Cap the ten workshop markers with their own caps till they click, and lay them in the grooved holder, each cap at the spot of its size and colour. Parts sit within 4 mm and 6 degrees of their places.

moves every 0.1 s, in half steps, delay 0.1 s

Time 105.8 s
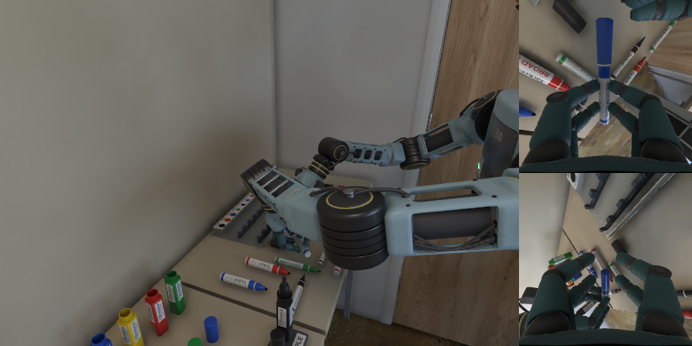C523 R518615448440574469570567525028t519478631i519522631m481522631r481478631e622590490 L521620418543589514585455529007t518510629i519486630m481487630r481510630e533560343

R502432499e496442501 L503432498e501440504
R502438499e497442499 L502438499e501444504
R502442499e497442499 L502442499e502444506
R502442499e497442499 L502444499e502444506
R502442499e497444499 L502442499e501444504
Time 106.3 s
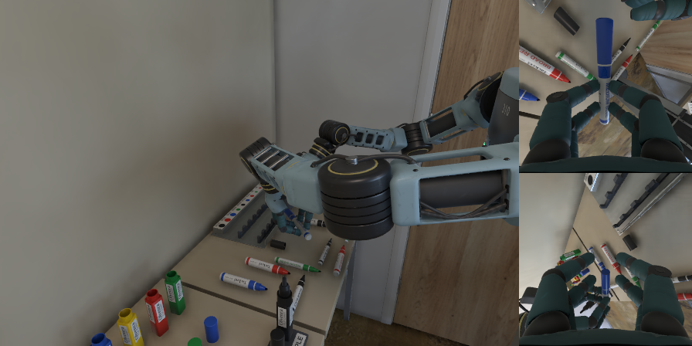C523 R518602448440574469570567525028t519478631i519522631m481522631r481478631e622579490 L522607418543589514585455529007t518510629i519486630m481487630r481510630e533548343

R503446498e499446498 L503444498e501448504
R502444499e499446498 L503442498e501446504
R502444499e499444498 L502444496e502446506
R502448499e499444498 L502450499e502446506
R502460499e501452497 L502462499e503456508
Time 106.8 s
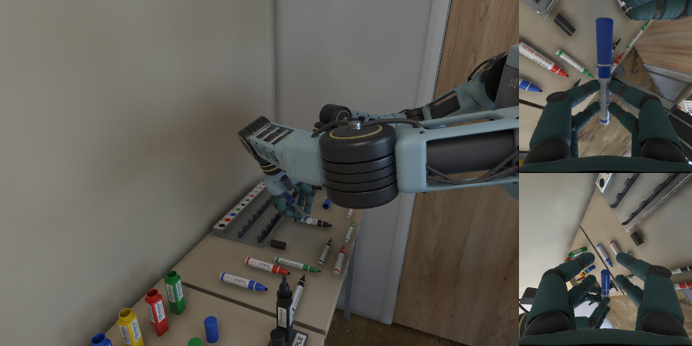C523 R518591448440574469570567525028t519478631i519522631m481522631r481478631e622567490 L522596418543589514585455529007t518510629i519486630m481487630r481510630e533537342

L502476499
hold
hold
hold
hold
L503498498 B506498494
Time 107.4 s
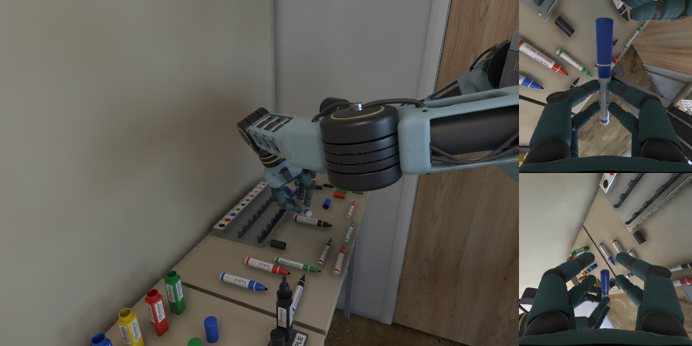C523 R518588448440574469570567525028t519478631i519522631m481522631r481478631e622561490 L521592418543589514585455529007t518510629i519486630m481487630r481510630e533531343

B516494482
B527489469
B536485459
L497502509497500499500 B544481451
R503500505 B548479446
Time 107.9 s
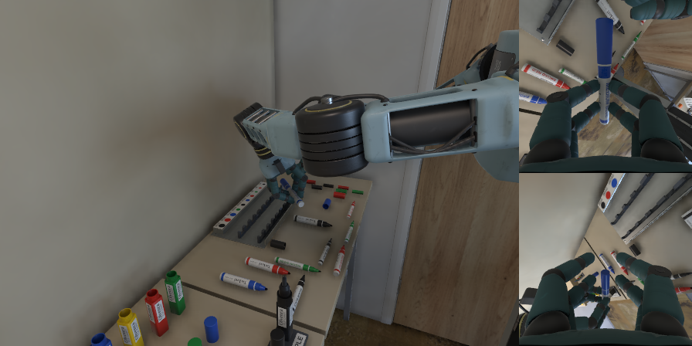C523 R516587464438574474572567520028t519478631i519522631m481522631r481478631e623561498 L518592433544589511587455522007t518510629i519486630m481487630r481510630e523532359

B548479445
L508496497 B545481449
B540484455
B531487464
B521491476
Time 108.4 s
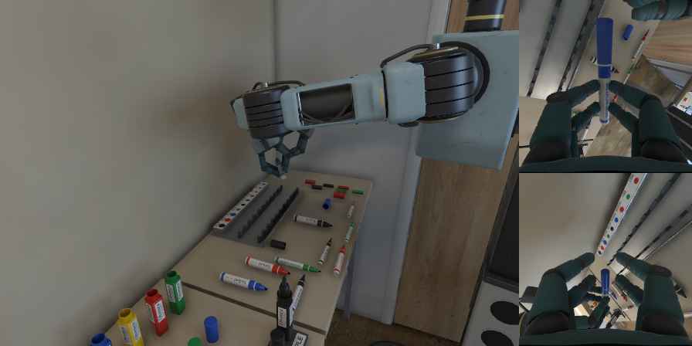C523 R517588505434574485574567506028t519478631i519522631m481522631r481478631e629561519 L513592476545589502589455507007t518510629i519486630m481487630r481510630e504531399

B510496489
hold
hold
hold
hold
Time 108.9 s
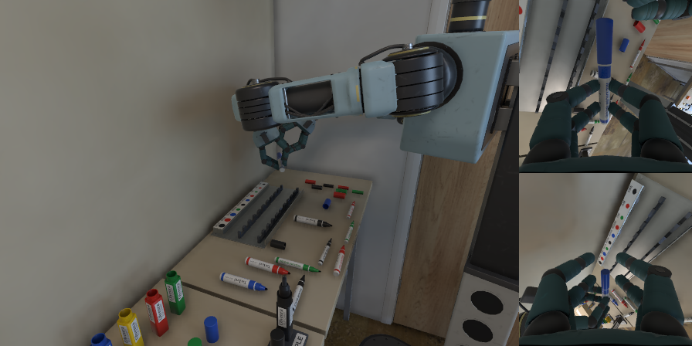C523 R519587514433574488574567503028t519478631i519522631m481522631r481478631e631561524 L513592484545589500589455502007t518510629i519486630m481487630r481510630e501531409

hold
hold
hold
hold
hold
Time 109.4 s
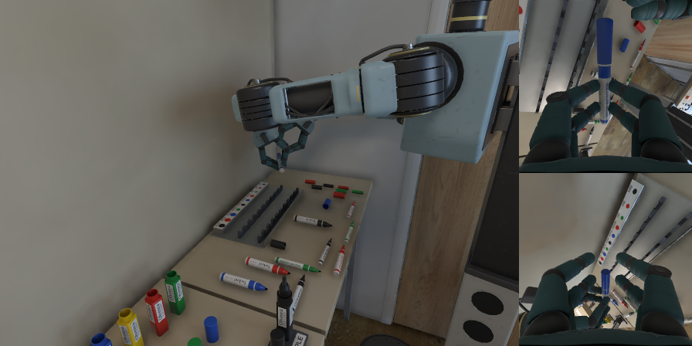C523 R518587515434574488574567503028t519478631i519522631m481522631r481478631e630561524 L513592485545589500589455503007t518510629i519486630m481487630r481510630e501531410

hold
hold
R508506497499502496500 L501506502497494502500
R516512495499504491500 L501518504494482506500
R533528488496508483500 L496548512488456515500
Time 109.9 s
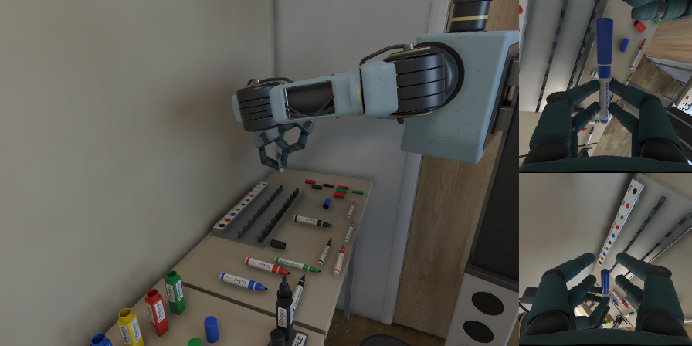C523 R519587514434574488574567503028t519478631i519522631m481522631r481478631e630561524 L513592485545589500589455503007t518510629i519486630m481487630r481510630e501531410

R545540485495512474500 L494580523482430524500
R545542485495512474500 L490608533479404530500
R534532490497510481500 L489624538480388532500
R520518494 L488628539485382532500
R509508496498502494500 L488622537492388527500
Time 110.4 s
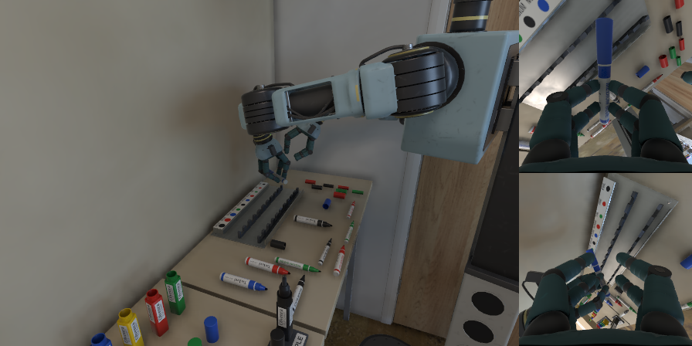C523 R526594512444582490583556495028t519478631i519522631m481522631r481478631e632562523 L511608490529595507582472550007t518510629i519486630m481487630r481510630e504535413

L493596529497410521500
L496568519501438516500
L497548509502464511500
L496540505
L496544501
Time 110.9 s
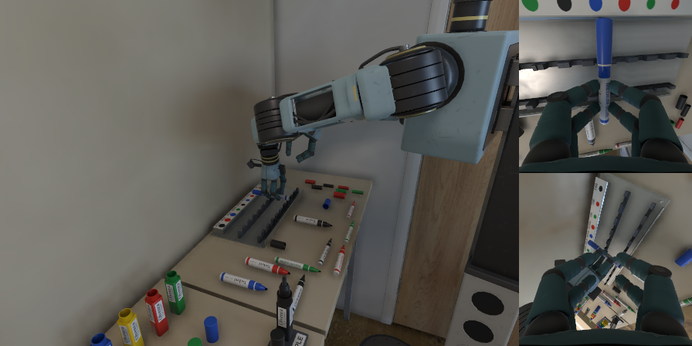C523 R527596512446584490584554494028t519478631i519522631m481522631r481478631e632562523 L509627496509599514543484589007t518510629i519486630m481487630r481510630e509542418

L496548501t500471480i501544463m501544463r501458463
L497540499t500489495i500518491m500518491r500482491
L497528499t500501500i500499500m500499500r500501500
Lt500503500i500497500m500497500r500503500
Lt500504500i500496500m500496500r500505500
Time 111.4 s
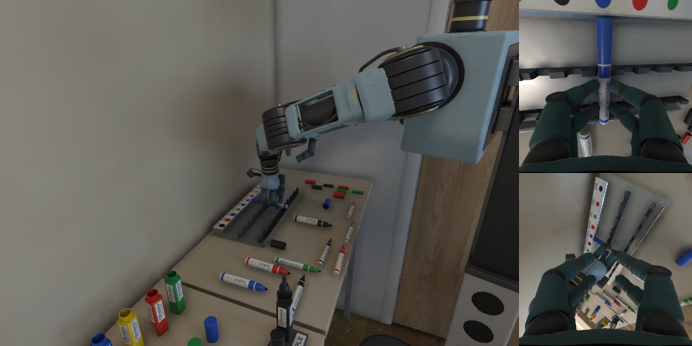C523 R527596512446584490584554494028t519478631i519522631m481522631r481478631e632562523 L508636497508599514541484590010t518511629i519485630m481485631r481511630e514547421

hold
hold
Lt500503501r500504500
Lt500504501i500499500m500499500
Lt500504501m500499500r500503500
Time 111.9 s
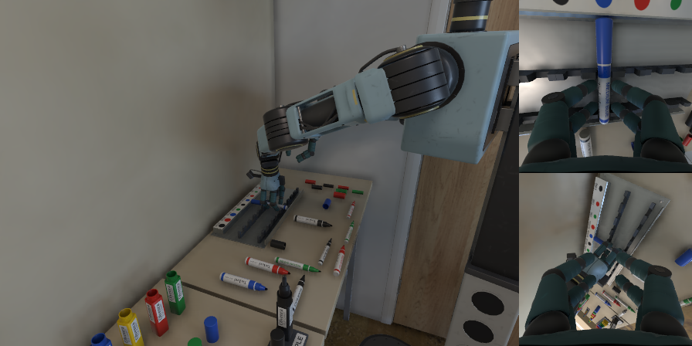C523 R527596512446584490584554494028t519478631i519522631m481522631r481478631e632562523 L507637497508599514541484590019t518516630i519481630m481481631r481517630e514547421

Lt500503501m500499500r500502501
R505502497501502497500t500498500i500502500m500502500r500498500 L501492497i500499501
R513510494498504494500 L499480496
R534534490498510482500 L499458491t500503500i500497500m500497500r500503500
R562568481496518464500 L495436484
R589600472496528447500 L491432468i500498500
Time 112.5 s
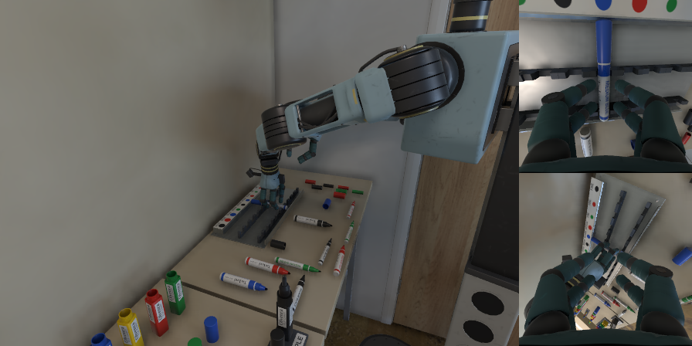C523 R529597512449585491586551492031t519476631i519524631m481524631r481476631e633562523 L507634496508599514541484590024t518520631i519479631m481480631r481520631e513546420

R612622467498538435500 L483446442497500499500
R617628463501540432500 L474466402496500501500
R612620467504540437500 L464480361492498503500
R588596473505532449500 L454486329492498503500
R557562481506520465500 L451492309491498504500e454460351
